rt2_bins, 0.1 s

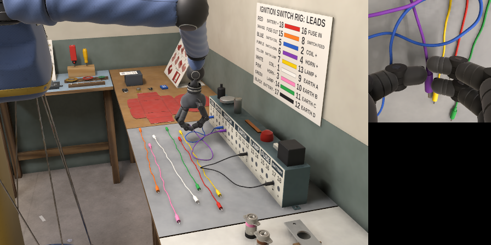R 727 -20 61, -6 10 -99, -100 -3 5, 2, tips 0 -15 159, 15 6 160, -15 13 160. Base. Camera 274 -1563 737, 24 89 -37, 96 -27 -2

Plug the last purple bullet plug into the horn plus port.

0 131 130 131 128 127 100 255 128 129 128 128 127 127 128 128 128 128 128 128
